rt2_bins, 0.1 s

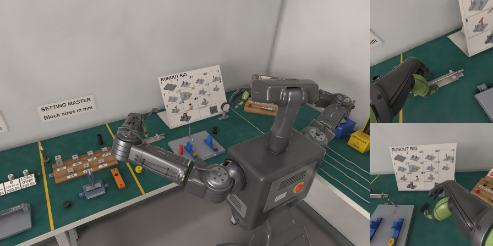R 499 -230 201, 16 62 -77, 97 -26 -1, 36, tips 15 21 124, 24 72 125, 7 73 125, -10 40 66, -21 39 59. L 648 216 55, -1 -34 -94, -100 1 1, 14, tips 15 -26 125, 15 -67 125, 6 -44 74, -10 -40 67, -21 -39 60. Base. Camera -386 585 882, 71 -42 -57, -49 -87 2

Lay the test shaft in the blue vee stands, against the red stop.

0 128 128 128 128 128 128 159 128 128 128 128 128 128 128 128 128 128 128 128 128 128 128 128 127 122 128 128 128 218 128 128 128 128 128 128 128 128 128 128 128 128 128 128 128 128 128 128
